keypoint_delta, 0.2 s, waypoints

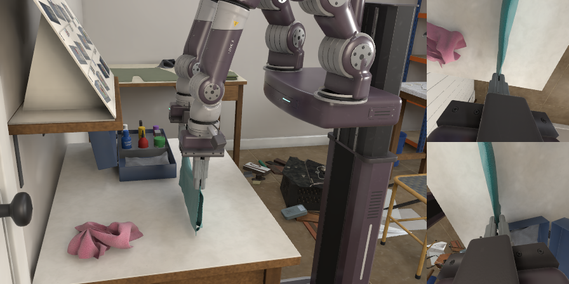R -68 422 1110, -5 100 -4, -98 -5 -19, 9. L -20 423 874, -5 100 -2, 98 5 20, 2. Base. Camera 574, 1 35 94, 100 -3 0

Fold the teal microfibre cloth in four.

R517487506496499500505500502 L521487507496500499505500501 B500500500
